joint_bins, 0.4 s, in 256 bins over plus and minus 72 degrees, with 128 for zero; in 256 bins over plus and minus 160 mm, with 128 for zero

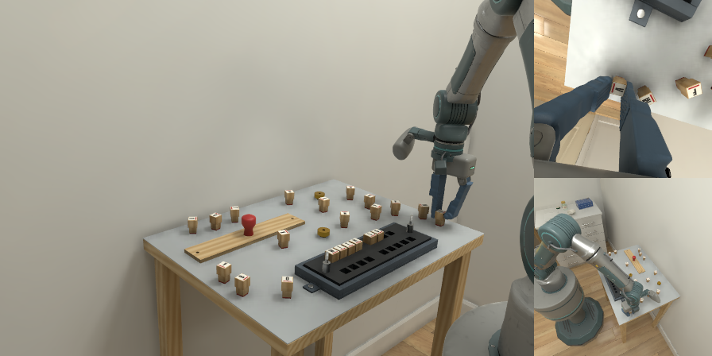R joints 51 39 99 0 42 43, 389 -440 28, 0 0 -100, 100 -6 0, 19. Torso joints 109. Camera -35 643 494, 63 -70 -34, -74 -67 2

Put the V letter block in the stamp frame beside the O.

128 122 127 128 135 128 0 128
